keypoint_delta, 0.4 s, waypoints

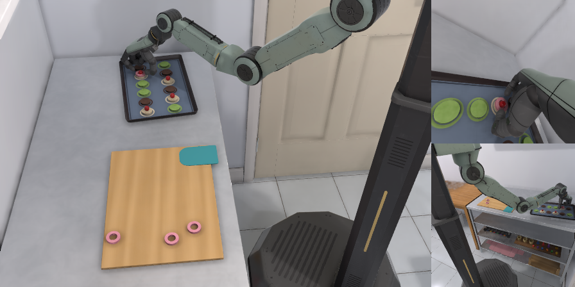R -278 976 1491, -2 100 1, -92 -2 39, 25, tips 22 26 128, 22 87 130, 8 52 89, -13 48 79. Base. Camera 1796, 0 67 75, 100 0 0

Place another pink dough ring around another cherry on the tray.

R511475463504500499496500502t500498501i500502500m500500500r500500500 B500500499
